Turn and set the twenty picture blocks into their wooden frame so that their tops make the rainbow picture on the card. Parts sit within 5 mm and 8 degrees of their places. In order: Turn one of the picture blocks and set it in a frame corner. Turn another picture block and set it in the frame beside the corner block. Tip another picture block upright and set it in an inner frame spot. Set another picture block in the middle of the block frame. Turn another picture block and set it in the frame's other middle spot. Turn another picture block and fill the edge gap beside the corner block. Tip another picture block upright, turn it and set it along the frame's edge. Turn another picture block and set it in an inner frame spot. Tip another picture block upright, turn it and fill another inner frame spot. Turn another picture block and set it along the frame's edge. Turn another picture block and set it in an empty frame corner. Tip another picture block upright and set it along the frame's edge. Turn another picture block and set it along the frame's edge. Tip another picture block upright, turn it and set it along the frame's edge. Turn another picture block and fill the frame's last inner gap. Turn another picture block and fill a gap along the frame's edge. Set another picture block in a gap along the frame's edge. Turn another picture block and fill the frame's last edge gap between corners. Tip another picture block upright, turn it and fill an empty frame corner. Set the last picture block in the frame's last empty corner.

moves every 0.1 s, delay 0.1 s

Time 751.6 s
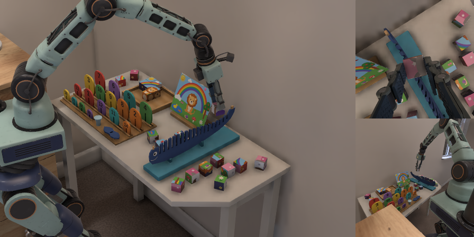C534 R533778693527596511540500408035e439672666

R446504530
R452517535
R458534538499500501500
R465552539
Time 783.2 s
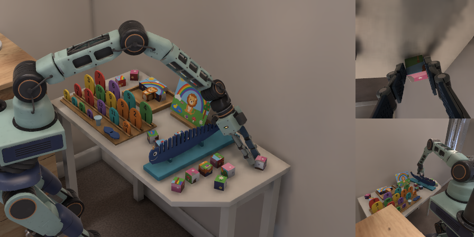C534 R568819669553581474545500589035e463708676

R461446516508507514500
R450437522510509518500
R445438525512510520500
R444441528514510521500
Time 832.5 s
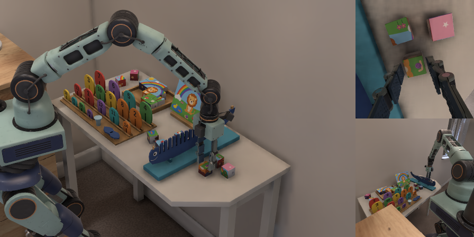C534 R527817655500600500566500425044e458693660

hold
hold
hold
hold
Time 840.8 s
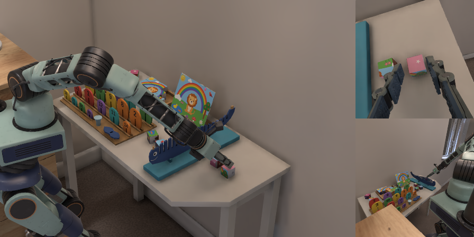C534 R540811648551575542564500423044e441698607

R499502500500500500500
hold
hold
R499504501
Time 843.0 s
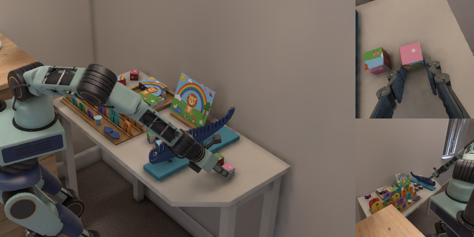C534 R540823648552575542563500422035e443709602

R496479508498505503500
R491463518497511509500
R486451527496516514500e500425579
R484444532498519518500e492428594
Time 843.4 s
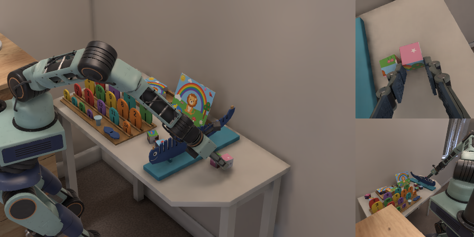C534 R537812653550580534553503415035e443696612

R483442534502520520500
R483440536507521521500
R482441537511521521500
R480456536515523520500
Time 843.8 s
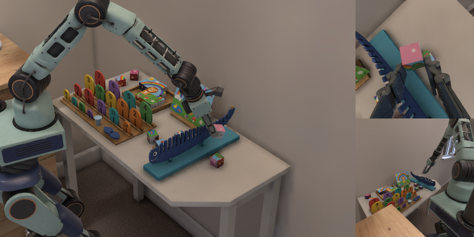C534 R529786668534590526523519405035e437671648

R479475537517525520500
R480491537516526519500
R480498538513528518500
R479500538510530519500
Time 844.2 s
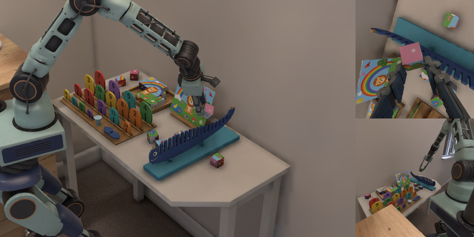C534 R521777684521590537478541412035e432666657

R478500538508532521500
R479499538507532523500
R480500538506530526500
R481501537508529528500
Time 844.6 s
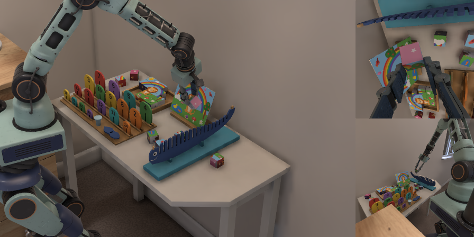C534 R512777701510591540429535439035e431665665

R481502537510528528500
R480514535514526524500
R479531535518526520500
R480548533520525514500
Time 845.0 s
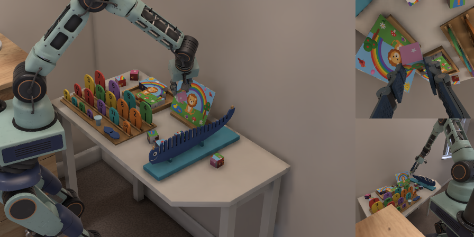C534 R503781717495583555403509477035e436669670

R481559529519523508500
R485552520513517503500
R491535510507511501500
R495516503502505500500
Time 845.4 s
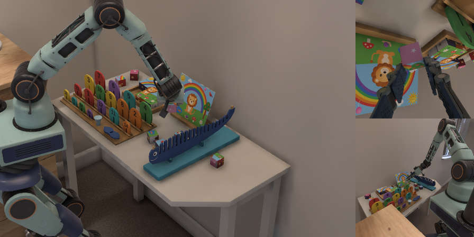C534 R496803728505568573400500507035e447679664

R498506500
R499501500500500500500
hold
hold
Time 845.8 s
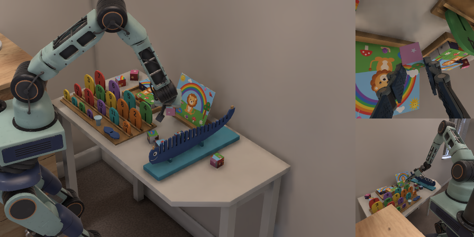C534 R495805728507567574401499510035e449682662

R500504500
R500510500500501499500
R500516500
R500520499
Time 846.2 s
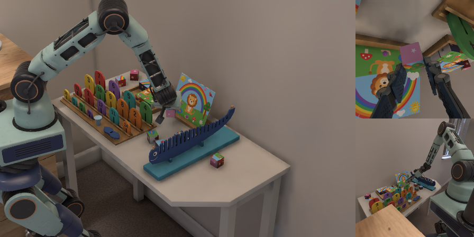C534 R495808728508567574401500511035e451683662

R501522499
R501521500
R500515500
R500508500
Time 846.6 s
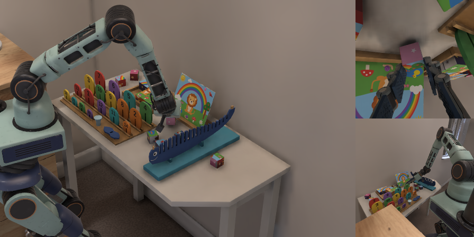C534 R495817728508567574401500511035e456690661

R500503500
hold
hold
R500500500500500500510
R500500500500500500509
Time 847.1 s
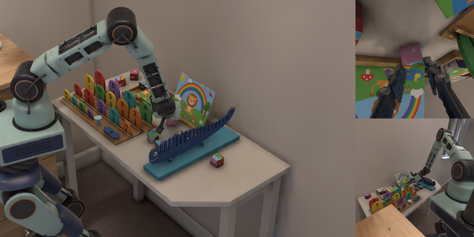C534 R495819728508567574401500511035e457692661

hold
hold
R500499500499499500500
R500498500498497500500
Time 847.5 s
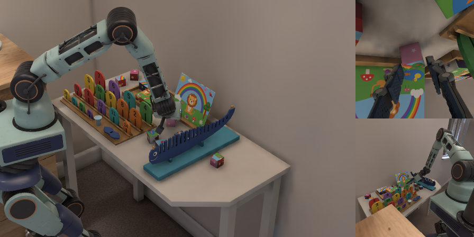C534 R495819728508567574401500511044e457692661

R501496500496492500500
R502492501491483500500
R502489503487475499500
R503489503483469497500
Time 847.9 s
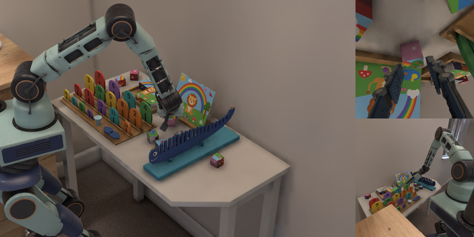C534 R496817728499572569400501498044e455690667

R502491502482466495500
R502494503482465492500
R501497504483465490500
R500498504485464488500
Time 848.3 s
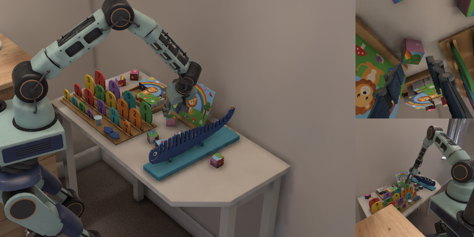C534 R497812730477588543413501451044e451690684

R499499504486464486500
R498500503488465485500
R497500503491466484500
R497499501494469484500
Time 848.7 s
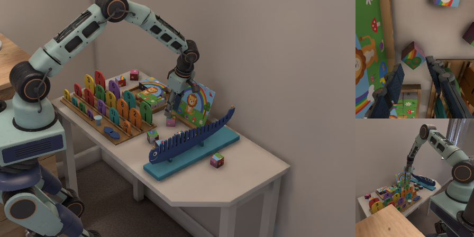C534 R497812731482598511450501413044e445690698

R497499501496474486500
R498500500498483491500
R499500500499492496500
R500500500500497499500
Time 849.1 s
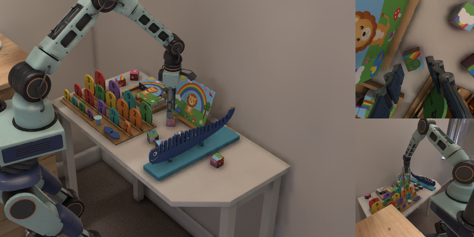C534 R496811732499600501487500401044e437684702

hold
hold
R500505501500501500500
R501511501500502500500
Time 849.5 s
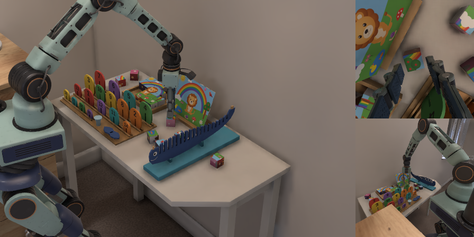C534 R496811732500600501490501401044e436683702

R501513501
R501511501
R500508501
R500505500
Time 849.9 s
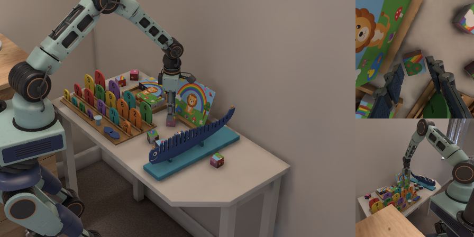C534 R496816732500600500488500401044e438686704

R500502500
hold
R500500500500500500481
hold
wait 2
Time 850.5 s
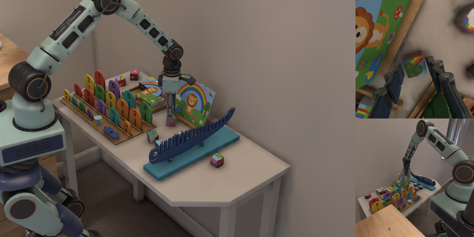C534 R496818732500600500488501401044e438687704

hold
hold
hold
hold
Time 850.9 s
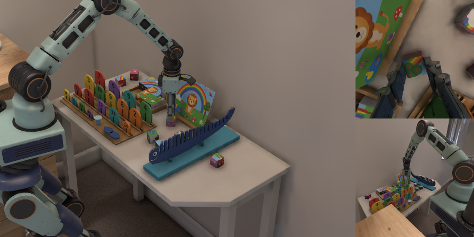C534 R496818732500600500488501401035e438687704

hold
hold
R499490501500497500500
R498478503500492500500
R495460508500480500500
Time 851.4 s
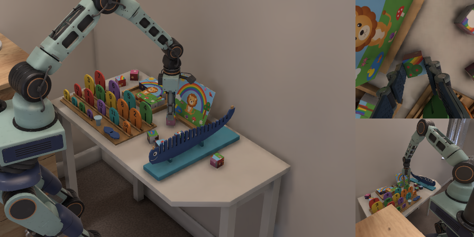C534 R496815733501600501491501400035e438686703

R492447513500469500500
R490452516500461500500
R490466518500457501500
R492483520499455501500
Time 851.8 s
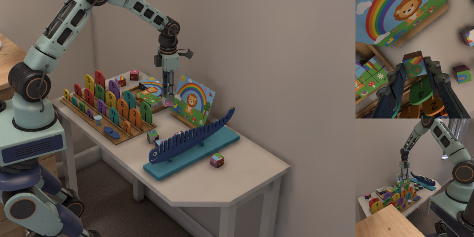C534 R492795738501600501539500408035e432676698

R493495522500455500500
R495501524501455500500
R497501524500455500500
R498500526500455500500
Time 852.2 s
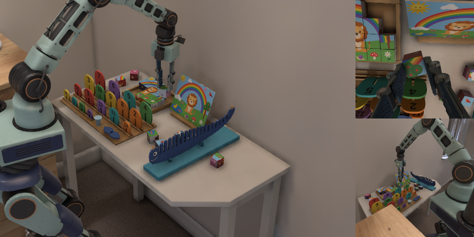C534 R490792748500600500588500453035e433677697

R500500528501455500500
R502500529501455500500
R503503529501456500500
R504515528501458500500
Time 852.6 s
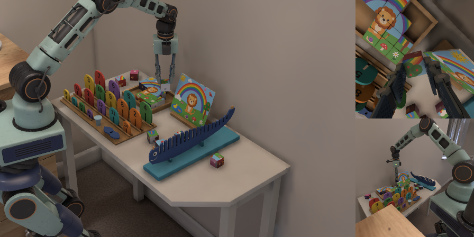C534 R490793760500600500598500519035e438683700

R504526525501463500500
R503529517501476500500
R501524509501487499500
R500514504
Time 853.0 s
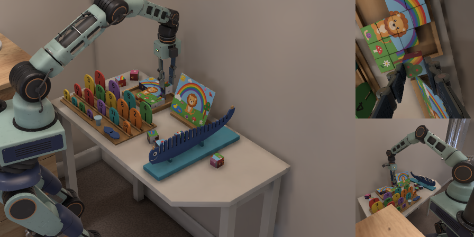C534 R491803769499600500580501561035e444695705

hold
R500500500500500500500
R500499499
R500500499
R500504500
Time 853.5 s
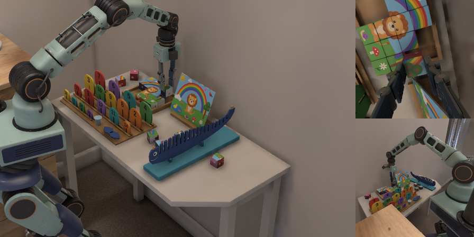C534 R491805770500600500578500563035e445697706

R500509501499499500500
R498512502
R496513502
R497512501
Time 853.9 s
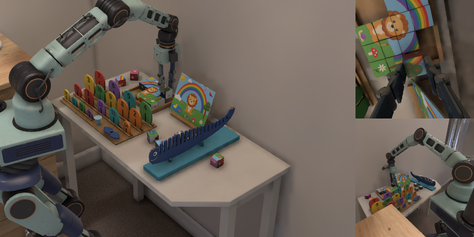C534 R491808770500600499577501564035e445699707

R499511499
R499510499
R499508499
hold
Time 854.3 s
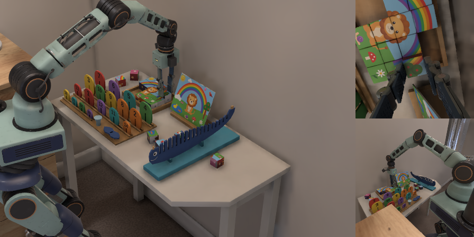C534 R490813770500600500577500563035e446701708

hold
hold
R500500500500500500510
R500500500500500500509
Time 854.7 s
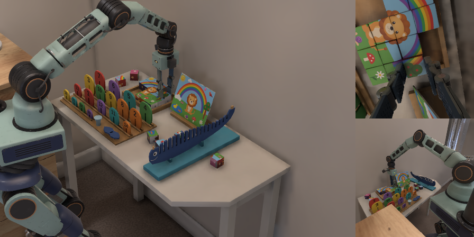C534 R490814770500600500577500563035e446701708

hold
hold
R500494500
R500485500
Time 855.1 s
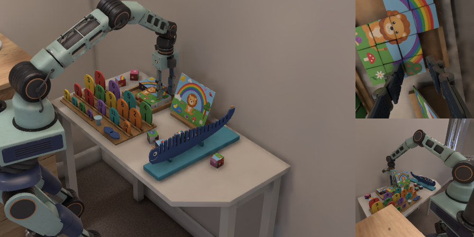C534 R490814770500600500577500563044e446701708

R501469498500502500500
R501452493500505500500
R502440480500513500500
R503436462500525500500
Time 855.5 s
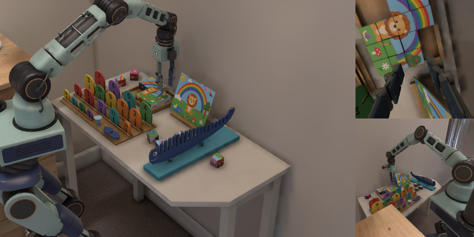C534 R490802769500600500579500561044e443694705

R506445447499535501500
R507459438499542501500
R509477435499545501500
R511490434499547500500
